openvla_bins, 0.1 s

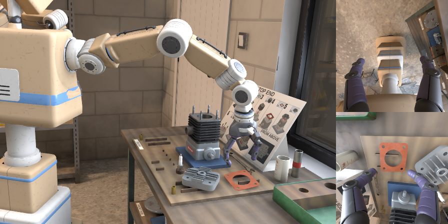R 244 156 1092, 4 91 41, -96 16 -24, 73, tips 0 -46 146, 0 44 147. L -452 -87 1431, -4 96 26, 98 9 -17, 126, tips 0 75 146, 0 -74 147. Base. Camera 529, 4 -96 -27

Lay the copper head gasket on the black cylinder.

128 128 128 128 128 128 149 128 128 128 128 128 128 128 128 128 128 128 128 255 128 128 128 128 128 128 128 128 128
